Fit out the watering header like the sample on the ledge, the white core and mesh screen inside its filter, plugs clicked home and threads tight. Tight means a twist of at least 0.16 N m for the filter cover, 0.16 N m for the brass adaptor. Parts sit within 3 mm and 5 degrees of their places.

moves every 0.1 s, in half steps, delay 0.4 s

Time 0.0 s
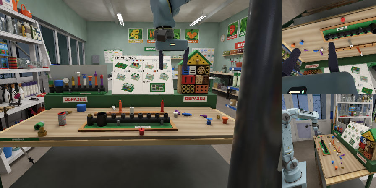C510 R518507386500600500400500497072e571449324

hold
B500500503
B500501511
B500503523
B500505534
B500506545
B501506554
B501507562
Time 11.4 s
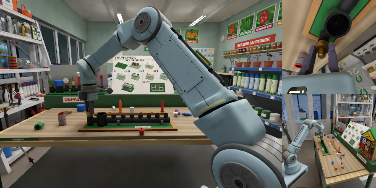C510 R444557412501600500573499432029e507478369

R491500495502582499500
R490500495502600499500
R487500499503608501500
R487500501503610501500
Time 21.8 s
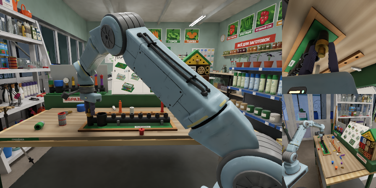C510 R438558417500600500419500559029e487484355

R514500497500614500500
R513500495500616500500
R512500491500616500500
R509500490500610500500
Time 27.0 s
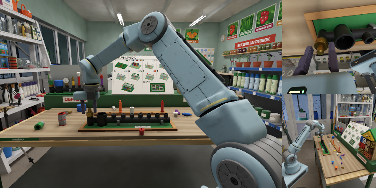C510 R445556416500600501598499522038e511479374

R495504498500500500480
hold
hold
hold
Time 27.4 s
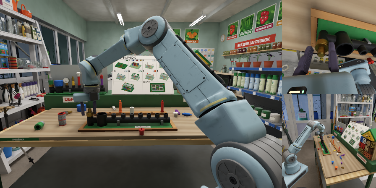C510 R444558416500600501589500545038e512481377

hold
hold
hold
hold
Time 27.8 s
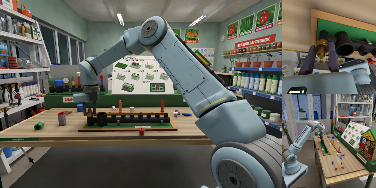C510 R444558416500600501589499546029e512482377

R500502496500528500500
R502502493500558500500
R501502491502580499500
R500502489502596499500
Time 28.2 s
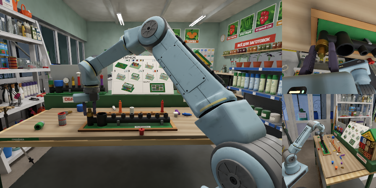C510 R444558416500600501589499546029e512482377

R497502488500604500500
R496502489500604500500
R493502492502604499500
R491502493502606499500
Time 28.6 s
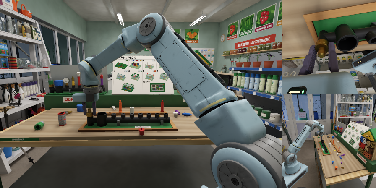C510 R444558415501600501600499500029e510480374

R490502495500604500500
R489502498500608500500
R487502501502610499500
R488502503502610499500
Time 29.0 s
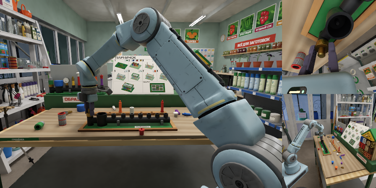C510 R443558412501600500570499429029e506478369

R490502506503608501500
R490502508503612501500
R492502512502614499500
R494502513500616500500
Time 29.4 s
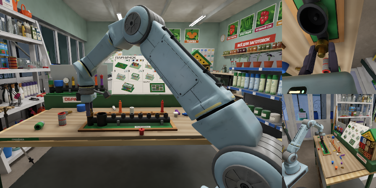C510 R440559411501600499496499400029e501478365

R497502514502606499500
R500502511502578499500
R501502508500550500500
R502500506500540500500
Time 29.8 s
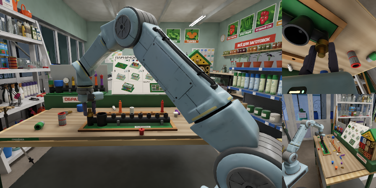C510 R438559413500600499423499437028e495480361

R502500506500538500500
R502500506500538500500
R503500507500546500500
R506502510500576500500
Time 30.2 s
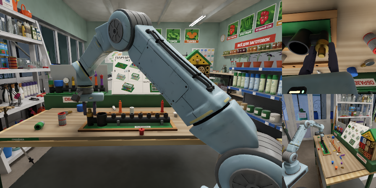C510 R437559415499600500401499486028e491481358

R507502512500602500500
R511502513500612500500
R513500510500612500500
R514500508500614500500
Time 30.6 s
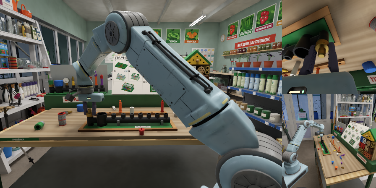C510 R437559416499600500402499522028e490482357

R515500505500614500500
R516500502500614500500
R515500500500614500500
R516500496500614500500
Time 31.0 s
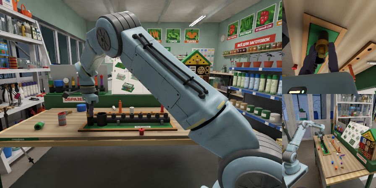C510 R439559418500600501452499588028e485484353

R513500495500606500500
R509500496500582500500
R507500497502560499500
R506500498502550499500
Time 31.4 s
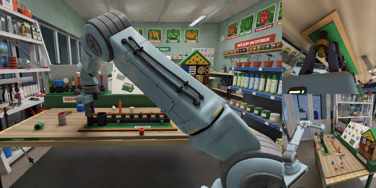C510 R442559418500600501537499593029e480487348

R504500499500542500500
R504500499500530500500
R503500501502520499500
R503500501502516499500
